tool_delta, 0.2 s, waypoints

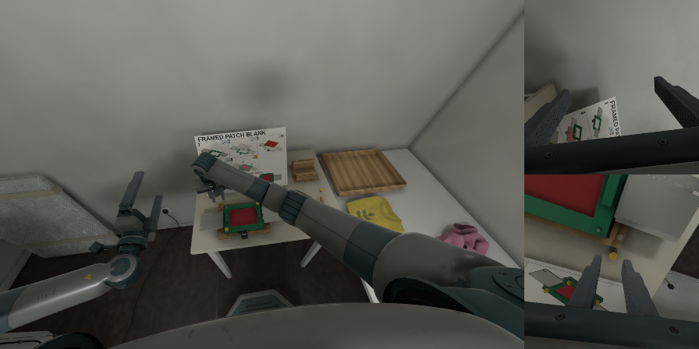R -202 712 438, -3 99 10, -95 0 -32, 32. L -385 507 352, -15 0 99, 0 -100 0, 128. Base. Head -8 51. Camera 857, 0 78 63, 100 0 0

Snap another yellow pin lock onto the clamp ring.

R492501508500499501500 L500500500500500500500 B500500500
